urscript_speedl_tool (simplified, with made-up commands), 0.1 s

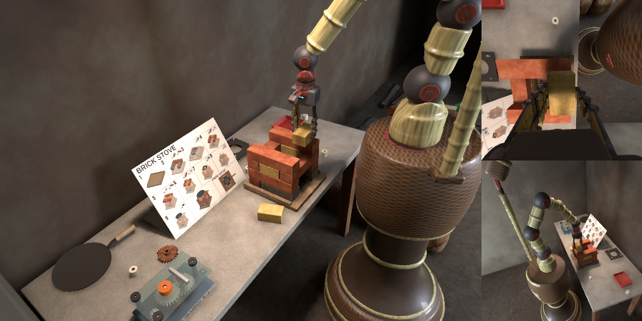R 181 679 1085, 1 100 2, 80 0 -60, 54. Base. Camera 949, -5 59 80, 100 9 0

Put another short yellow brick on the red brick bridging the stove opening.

speedl(in_tool([-0.069, 0.004, 0.080, 0.01, 0.02, 0.07]), a=5)
rq_move(177)
set_base([0.000, 0.000, 0.00])
